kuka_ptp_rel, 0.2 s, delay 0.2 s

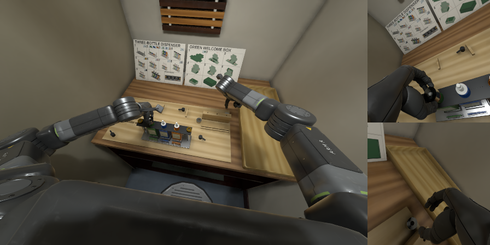R joints 70 12 -85 47 -142 87 -71, 627 -206 115, 2 -1 -100, 37 -93 2, 43, tips 15 18 124, 23 76 126, 7 76 126, -10 40 66, -21 39 59. L joints 39 57 -54 129 29 -85 73, 407 238 185, 0 -3 -100, -98 -21 0, 27, tips 15 -24 124, 24 -67 125, 6 -66 125, -10 -43 56, -22 -42 51. Torso joints 368. Base. Camera 65 12 689, 56 8 -82, 15 -99 0

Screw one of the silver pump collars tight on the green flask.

R: GRIP(43.2)
L: PTP_REL {A1 -0.14, A2 0.12, A3 -0.01, A4 -0.09, A5 -0.06, A6 0.25, A7 -0.02}
L: GRIP(12.6)
